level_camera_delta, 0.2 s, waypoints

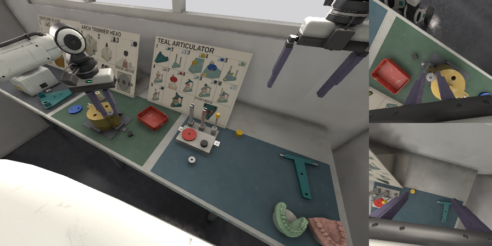R 339 241 359, 0 100 0, 93 0 -36, 128. L -293 378 389, 0 100 0, -97 0 -24, 33. Base. Camera 468, 0 75 66, 100 0 0

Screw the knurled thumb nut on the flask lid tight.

R500500500 L500499500500441501500
